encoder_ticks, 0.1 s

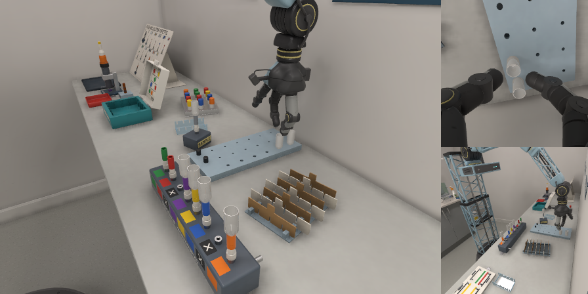R joints 5 82 5 63 -5 36 -78, 862 -19 99, 0 3 -100, 21 98 3, 28, tips 0 -27 176, 30 125 157, 0 25 178, -30 125 157. Torso joints 857. Base. Camera 405 -584 434, 37 78 -50, 90 -44 -2
2103,2978,2106,2764,1987,2453,1163,28,0,-27,176,30,125,157,0,25,178,-30,125,157,857,0,0,2048

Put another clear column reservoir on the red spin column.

2103,2981,2106,2763,1988,2448,1162,28,0,-27,176,30,125,156,0,25,178,-30,124,157,857,0,0,2048
